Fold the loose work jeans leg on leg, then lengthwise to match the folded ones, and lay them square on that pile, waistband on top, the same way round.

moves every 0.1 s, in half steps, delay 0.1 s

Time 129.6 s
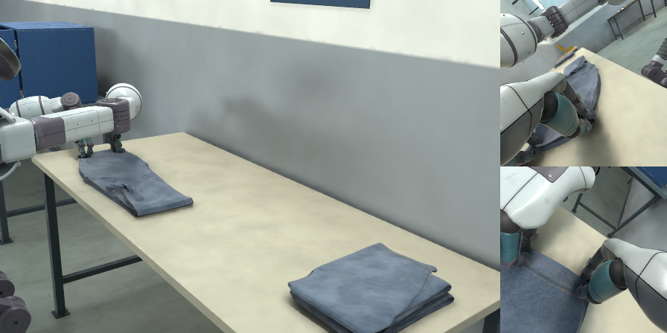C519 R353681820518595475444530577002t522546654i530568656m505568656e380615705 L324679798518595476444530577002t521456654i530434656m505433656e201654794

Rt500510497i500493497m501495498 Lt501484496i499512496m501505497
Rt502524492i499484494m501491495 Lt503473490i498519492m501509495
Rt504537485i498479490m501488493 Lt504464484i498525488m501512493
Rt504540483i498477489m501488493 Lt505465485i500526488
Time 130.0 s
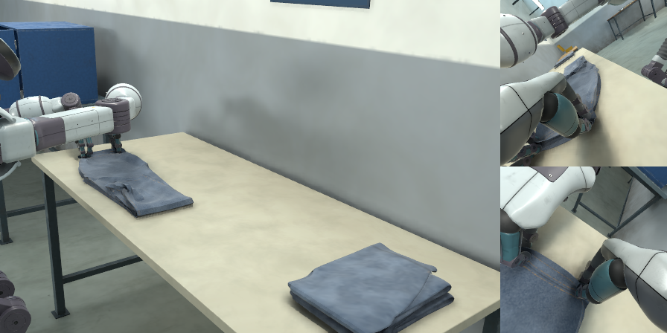C519 R353681820518595475444531577000t522544655i530563655m506564655e380615705 L324679798518595476444530577000t521455654i529435655m506435655e201654794

hold
Rt504536484
Li499526488
L501508498
R503496499 L502502497
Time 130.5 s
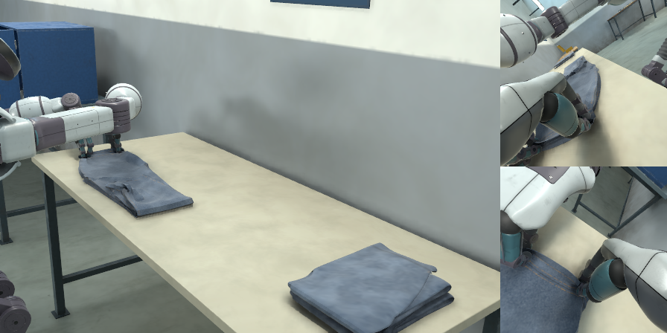C519 R353681820518595475444531577000t521548654i531565656m506562654e380615705 L324679798519595476444531577000t520454653i530436655m505436654e201654794

R504488498 L503492495
R505478496 L503480495
R506470494 L504472493
R507464493 L504466493
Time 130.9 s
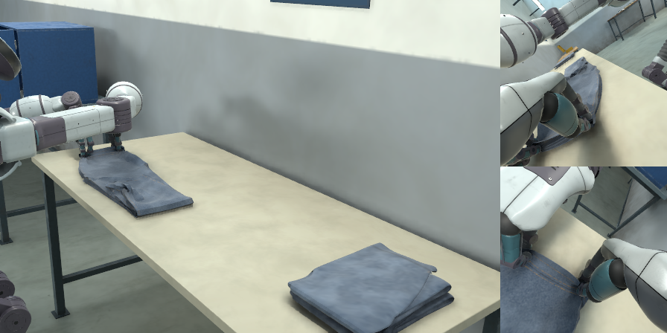C519 R354678819518595475444531577000t521548654i531565656m506562653e381613704 L325676797518595475444531577000t520454653i531438655m505436654e201654795

R507464493 L504464493
R506464494e505474496 L503464495
R504464493 L504466493
R504464493 L504464493
